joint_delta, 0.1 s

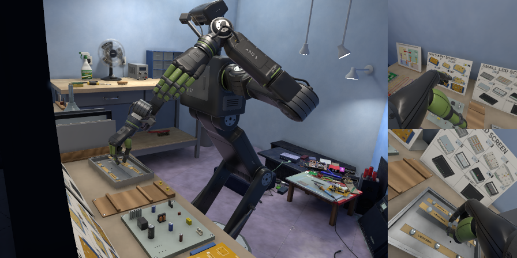R joints 32 12 -54 111 5 -95 51, 444 -6 49, 0 0 -100, 100 9 0, 3, tips 15 34 124, 16 59 126, 7 44 69, -10 41 62, -21 39 56. L joints 65 76 -25 126 72 -94 91, 438 329 388, 36 -42 -83, -76 -65 1, 96, tips 15 12 123, 21 -106 124, 4 -106 125, -13 -107 122, -28 -104 102. Torso joints 409. Base. Camera 830 1024 513, -55 -78 -29, -82 57 5

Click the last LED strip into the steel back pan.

R504492482486480486499497t501504499i500497499m500500500r500500500l500500500 L499501500500500501500500 B500500500
